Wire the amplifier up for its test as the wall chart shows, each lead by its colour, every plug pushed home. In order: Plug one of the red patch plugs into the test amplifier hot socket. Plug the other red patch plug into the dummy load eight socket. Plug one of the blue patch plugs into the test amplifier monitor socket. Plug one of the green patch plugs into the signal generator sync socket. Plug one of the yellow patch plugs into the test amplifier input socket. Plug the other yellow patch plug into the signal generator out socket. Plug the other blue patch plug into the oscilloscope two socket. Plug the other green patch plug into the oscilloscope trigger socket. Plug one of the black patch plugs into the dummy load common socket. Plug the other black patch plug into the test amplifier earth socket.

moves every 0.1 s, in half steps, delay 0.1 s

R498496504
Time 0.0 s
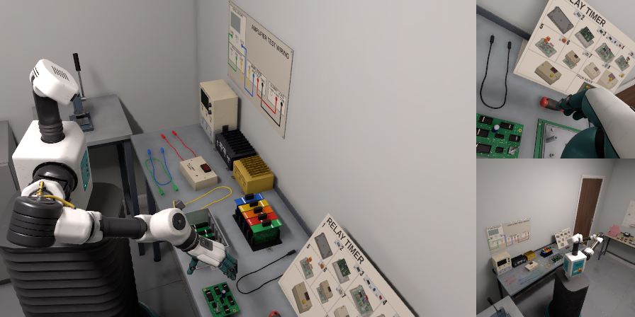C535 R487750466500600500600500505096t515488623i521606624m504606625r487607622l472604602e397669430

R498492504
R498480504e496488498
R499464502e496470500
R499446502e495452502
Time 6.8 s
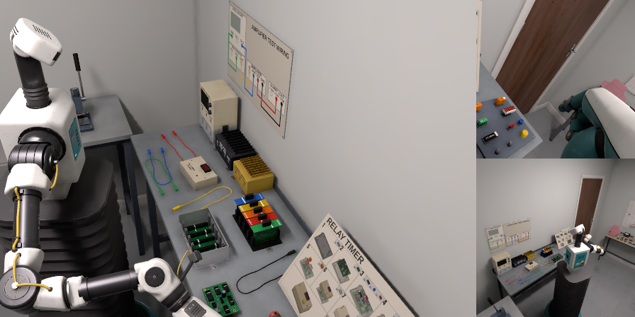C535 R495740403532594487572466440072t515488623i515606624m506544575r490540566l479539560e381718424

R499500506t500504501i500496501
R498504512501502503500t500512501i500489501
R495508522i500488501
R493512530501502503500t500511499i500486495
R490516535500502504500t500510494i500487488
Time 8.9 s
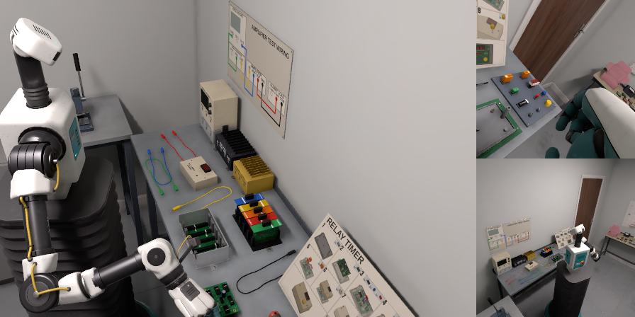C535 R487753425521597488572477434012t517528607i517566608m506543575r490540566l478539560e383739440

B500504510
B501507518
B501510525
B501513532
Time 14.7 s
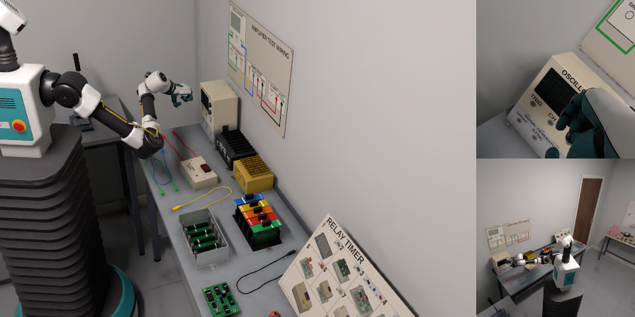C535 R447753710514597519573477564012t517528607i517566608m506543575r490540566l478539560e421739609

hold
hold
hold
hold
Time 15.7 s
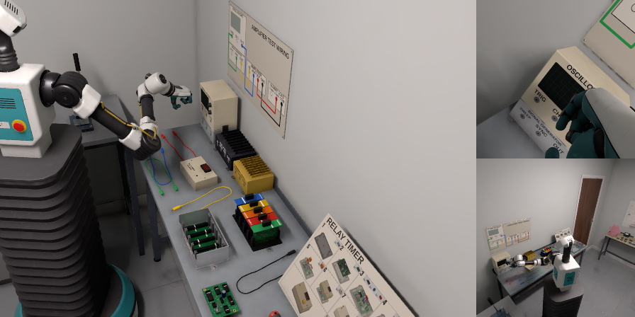C535 R445757711512598517575480563012t517528607i517566608m506543575r490540566l478539560e417743611

R469584517490516511500
R466584518488516511500
R464584519488516511500
R462580518487516508500
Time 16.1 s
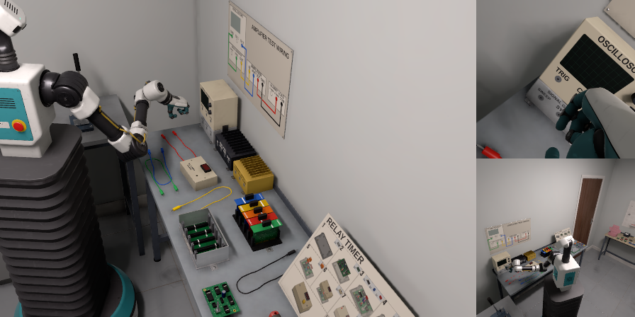C535 R441771713507599511581488557012t517528607i517566608m506543575r490540566l478539560e402752619

R464572517488514509500
R472554513492510506500
R480536508494508504500
R489516502
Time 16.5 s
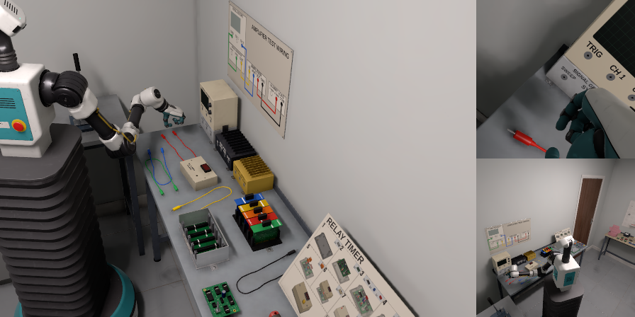C535 R433788717501600501587499548012t517528607i517566608m506543575r490540566l478539560e390755627

hold
R498496499
hold
hold
R499510504500496500500t500501500i500499500
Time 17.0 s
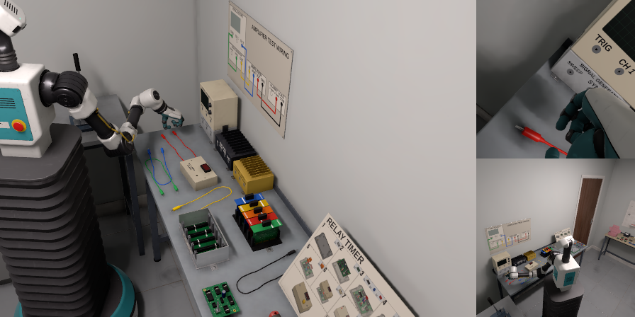C535 R432790717500600500588500547012t517528607i517566608m506543575r490540566l478539560e389755629

R501524509500494500500
R504542512500492500500
R505550515501490498500
R504546512
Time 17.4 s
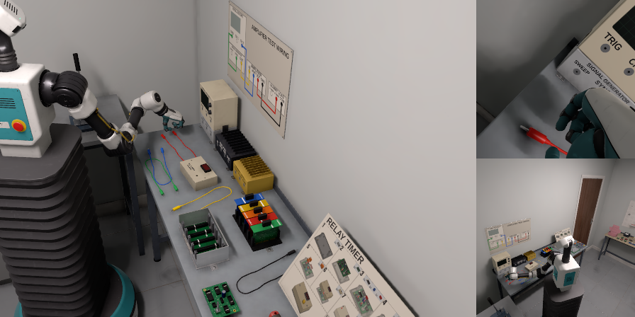C535 R433794719500600500587500549011t517528607i517566608m506543575r490540566l478539560e388754629

R501534509500496500500
R501520504
R500512500
R499504497
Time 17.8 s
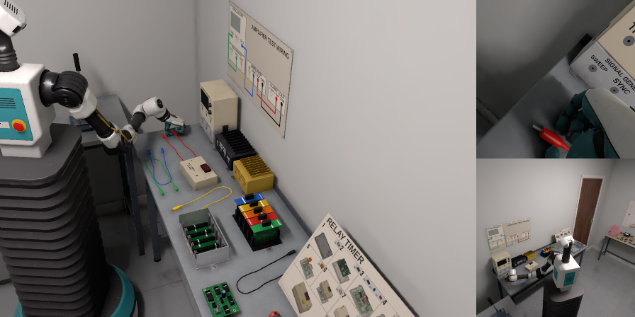C535 R434803721500600500585500553011t517528607i517565608m506543575r490540566l478539560e387754631

hold
Ri500501501
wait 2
R499504497
Rt500505500i500496501
hold
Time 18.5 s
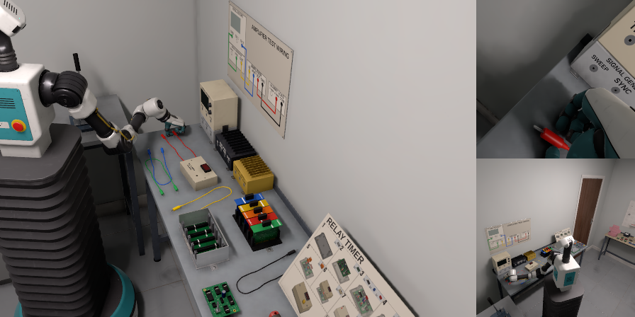C535 R434803721500600500585500553010t517529606i518565607m506543575r490540566l478539560e387754631

R497504497i500495501
Ri500495500
Rt500501500
Rt500501500i500496500
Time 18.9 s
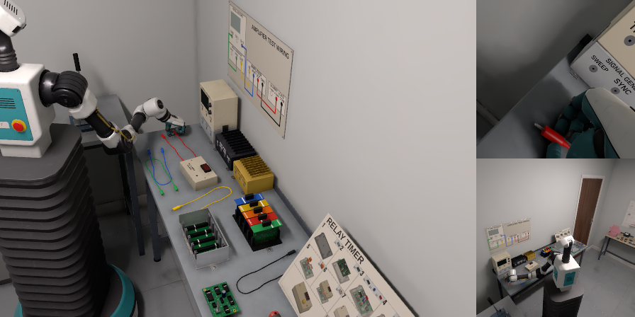C535 R434803721500600500585500553003t517534606i518559607m506543575r490540566l478539560e387754631

Rt500498500i500499500
Rt501501499i501497499m500500498r500500499l500500499
Rt501504497i501495497m500500497r500500497l501500497
Rt501506497m500500497
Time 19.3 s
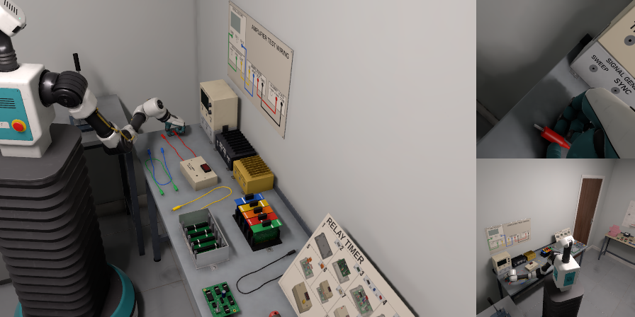C535 R434803721500600500585500553002t518533606i519558607m507543574r490540565l478539559e387754631

Rt501506498i501495499m500500497r500500497l501501497
R497496497m500500497r500500497l501500497
R497490497m500500497l501500498
R497476497t500506497i500494498m500500497r500500497l500500498
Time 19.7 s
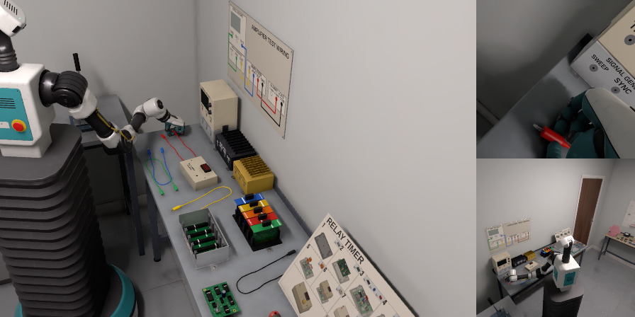C535 R434803721500600500585500553001t518534606i519557607m507543570r490540561l479540555e387754631

R499458496t500507497m500500497l500500498
R508440490498504506500
R521428478495510513500t501507497i501493497m500500497r500501498l500501498
R539418463492520523500
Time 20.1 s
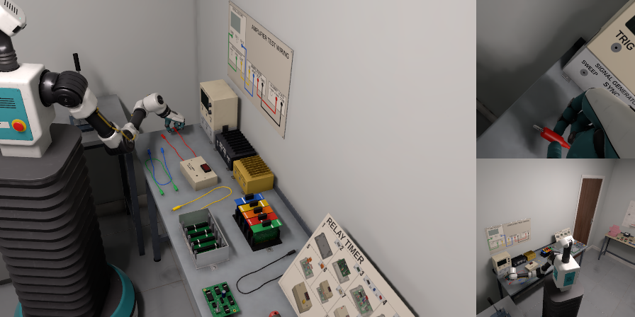C535 R434797720499600500585501552000t517535606i519557607m507544567r490540559l479540553e389754630

R551412450490526528500
R557410440488530534500m500501498r499501499l500501499
R557410435488532534500
R554414432486532533500
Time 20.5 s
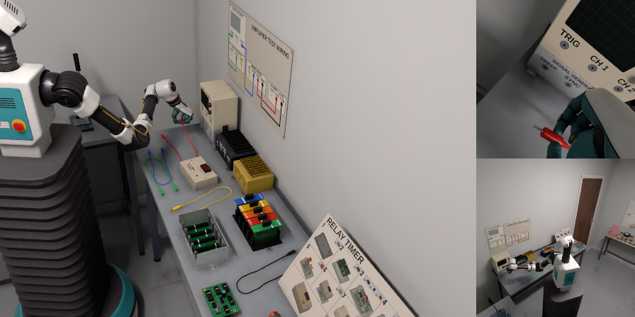C535 R444780710478597495591522535001t517535606i519556608m507544564r490541557l478541552e404747629

R550420431487534531500r500501499
R547430427486538529500
R545440427486542527500
R541454425486546523500
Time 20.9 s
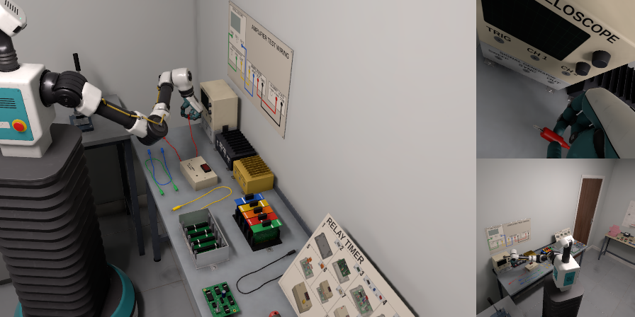C535 R453766697458591495590542511001t517535606i519556608m507545563r490542556l478541551e423733622

R541468425485550518500
R535488432485554512500
R530502439485554505500
R525516447485552499500
